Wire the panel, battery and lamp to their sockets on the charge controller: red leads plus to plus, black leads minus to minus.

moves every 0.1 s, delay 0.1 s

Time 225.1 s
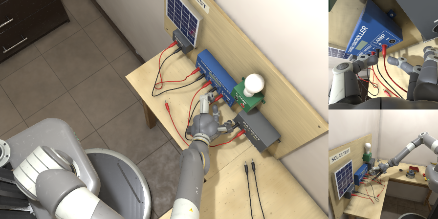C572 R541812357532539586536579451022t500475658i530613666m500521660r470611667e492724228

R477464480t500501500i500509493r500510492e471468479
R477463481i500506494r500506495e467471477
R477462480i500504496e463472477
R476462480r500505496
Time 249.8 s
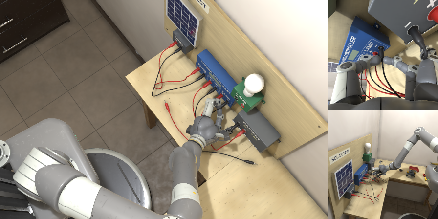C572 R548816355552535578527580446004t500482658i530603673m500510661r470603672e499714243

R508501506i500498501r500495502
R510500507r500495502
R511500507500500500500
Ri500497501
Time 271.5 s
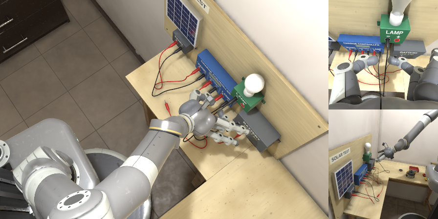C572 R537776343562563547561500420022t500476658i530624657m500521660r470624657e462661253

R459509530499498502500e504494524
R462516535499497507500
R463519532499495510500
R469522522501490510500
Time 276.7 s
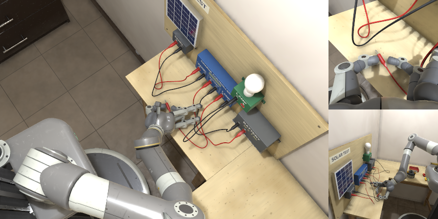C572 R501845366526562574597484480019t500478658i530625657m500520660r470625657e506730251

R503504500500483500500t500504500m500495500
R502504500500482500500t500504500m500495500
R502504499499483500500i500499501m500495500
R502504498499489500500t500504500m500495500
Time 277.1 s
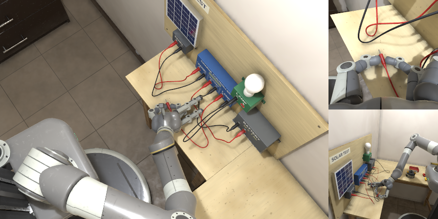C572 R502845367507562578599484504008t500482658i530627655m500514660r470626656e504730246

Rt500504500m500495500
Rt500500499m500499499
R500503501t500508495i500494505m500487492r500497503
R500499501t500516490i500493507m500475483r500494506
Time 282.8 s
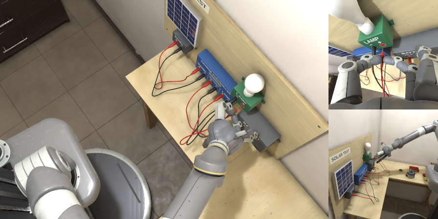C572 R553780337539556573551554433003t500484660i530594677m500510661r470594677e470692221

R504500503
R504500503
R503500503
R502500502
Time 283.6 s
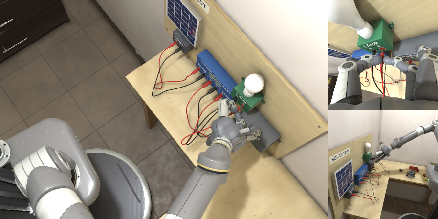C572 R555780339539556573551554433003t500484660i530594677m500510661r470594677e473692223

R502500502
R504500503
R504500503
R505500504t500515491i500501499m500478486r500501499
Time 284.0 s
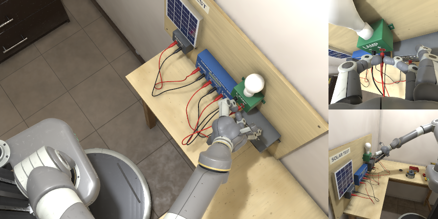C572 R556780340539556574551554433003t500484660i530594677m500510661r470594677e473692224

R505500504t500517489m500475483
R505500503t500519487m500473480
R504500503t500521486m500470477
Rt500523484m500468474
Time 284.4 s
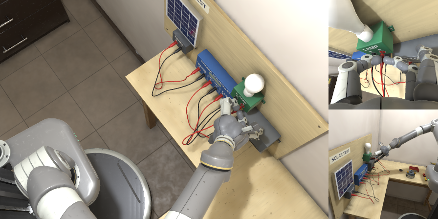C572 R557780341539556574551554433003t500484660i530595676m500510661r470595676e474692225

R503501502t500524483m500466473
hold
hold
hold
hold
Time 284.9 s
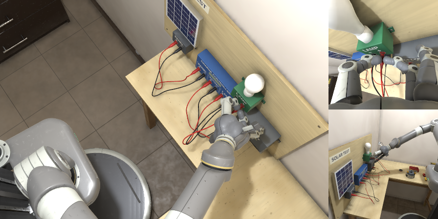C572 R558780341539556574551554433003t500484660i530595676m500510661r470595676e475693225

R501501501t500513492m500481488
R500501500t500500501m500499500
R499501499t500498500m500501500
R497501498t500497500m500503500
R494501497t500496499m500505500
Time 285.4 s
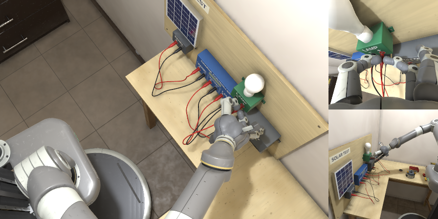C572 R558780341539556573551554433004t500483661i530595676m500510661r470595676e475693225

R492501496t500494499i500509496m500508500r500508496
R493502497500501501500t500496498i500516491r500517491
R495504499t500500498i500517490m500504499r500517490
R497504501i500516489m500501499r500516489
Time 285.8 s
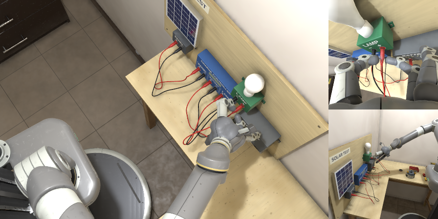C572 R555781339539556573550554432016t500478659i530606670m500517661r470607670e473692224

R499504502i500513491r500514490
Rt500502500i500510493
Rt500501500i500507495r500506495
hold
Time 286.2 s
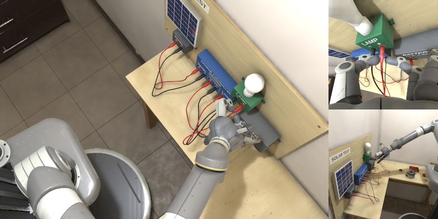C572 R554782340539556573550554432015t500480658i530623659m500518660r470623659e473693223

hold
Rt500505500m500495500
Ri500502498
Rm500495500
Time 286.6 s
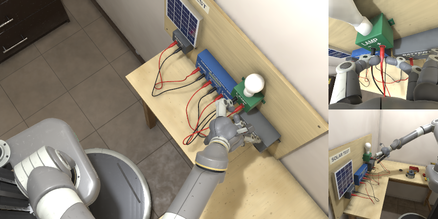C572 R554782340539556573550554432013t500481658i530623659m500517660r470621660e473693223

Rt500499500m500495500
Rm500495500
Rm500495500
Rt500504498i500502498m500495497r500503497
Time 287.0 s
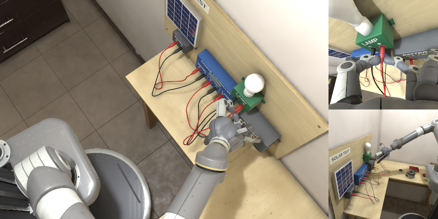C572 R554782340539556573550554432004t500482658i530622659m500510660r470621660e473693224

Rt500510495i500498501m500489492r500499500
Rt500512494i500494505m500485490r500495504
Rt500512494i500492506r500493505
Ri500494505m500483489r500495504
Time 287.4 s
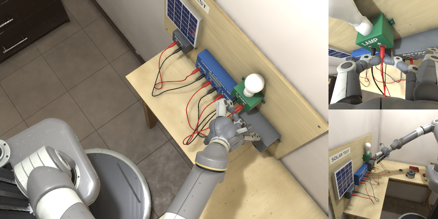C572 R554782340539556573550554432003t500483658i530615665m500510660r470614666e473693223

Rt500512493i500496503m500482488r500497502
Rt500513493i500498501m500481488r500499500
Rm500481487
R501500500t500514492m500480486r500496502
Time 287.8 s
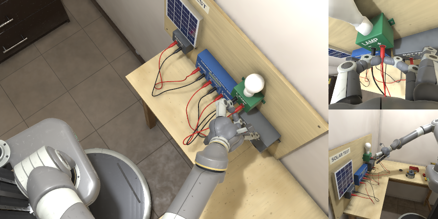C572 R554782340539556573550554432002t500484658i530609670m500510661r470608670e473693223

R502500501t500515491i500496502m500478485r500493504
R504500502t500517490i500495503m500475482r500492504
R506500503t500519488i500494503m500472479r500494503
R507500504t500520486i500495503m500469476r500495502
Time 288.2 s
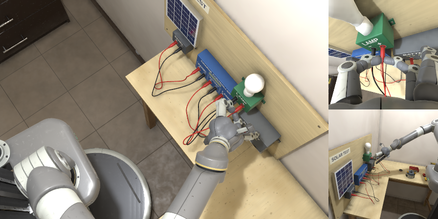C572 R554782340539556573550554432002t500485658i530604672m500510661r470601674e474693224

R508500505t500522485i500496502m500468474r500495502
R507500504i500496502
R508500504r500497501
hold
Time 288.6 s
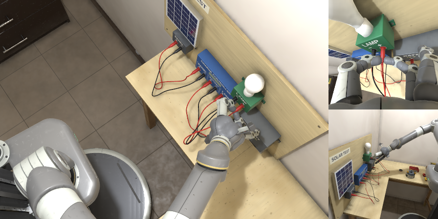C572 R555782341539556573550554432002t500485658i530599675m500510660r470595676e475693225

Ri500498501
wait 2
R504500502t500519488i500502499m500471478r500503499
R500500500t500507495i500513493m500487489r500515493
R499500500t500493499i500517490m500508498r500520488
Rt500487501i500522484m500516500r500520487
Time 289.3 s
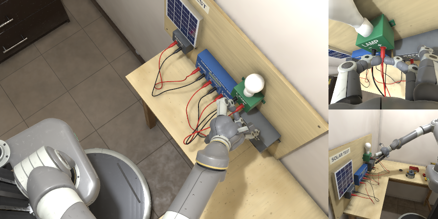C572 R555782341539556573550554432002t500485658i530601674m500510660r470600674e474693224

Rt500486501i500516488m500518501r500516489
R499499499t500491501i500511491m500511502r500512491
R493496491t500497500m500503500r500506495
R486492482
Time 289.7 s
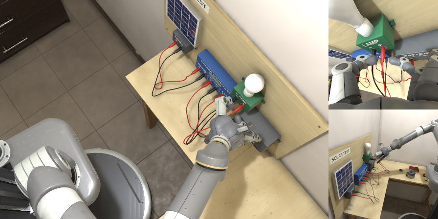C572 R555782341539556573550554432030t500473658i530623658m500526660r470623659e474693224

R482486474
R483483471499499499500e466493479
R488485476498497496500e471497482
R494488481496494493500
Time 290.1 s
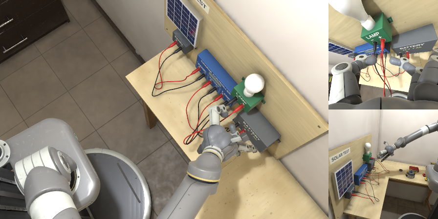C572 R548776330539556573550553432030t500472658i530625657m500526660r470624657e462689217

R497491485494491490500
R498492486494490488500
R499492486494490488500
R499491485493490488500
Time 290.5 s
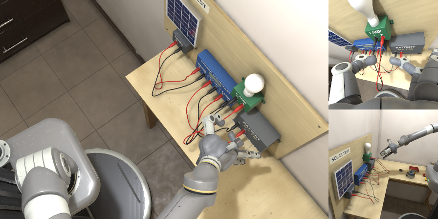C572 R545772323539556573565539435030t500472658i530625657m500526660r470624657e453689212

R499491484493490488500
R500490482493490488500
R500489480494490488500
R500489481494491488500
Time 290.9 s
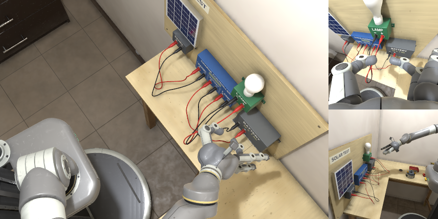C572 R545768316539557572580518443030t500472658i530625657m500526660r470624657e447691208

R500491483495493491500
R500493487496494494500
R500496493498497497500
R501498498500499499500
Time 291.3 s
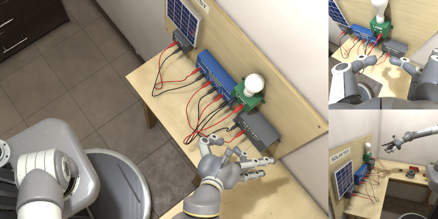C572 R545764308539558572588502452030t500472658i530625657m500526660r470624657e441694204

R500500501
hold
hold
hold
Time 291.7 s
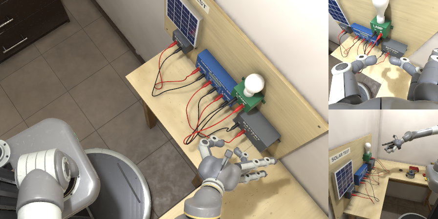C572 R545763308539557572588501452030t500472658i530625657m500526660r470624657e441694204

hold
hold
hold
hold
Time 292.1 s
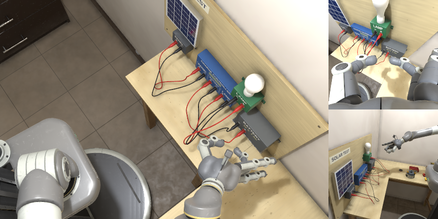C572 R545763308538557572588501452030t500472658i530625657m500526660r470624657e441694204

hold
hold
hold
hold
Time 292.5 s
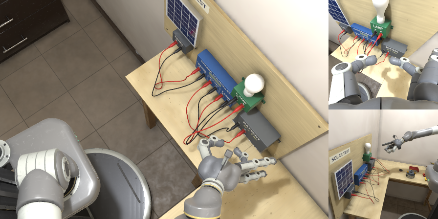C572 R545763308538557572588501452030t500472658i530625657m500526660r470624657e441694204

done
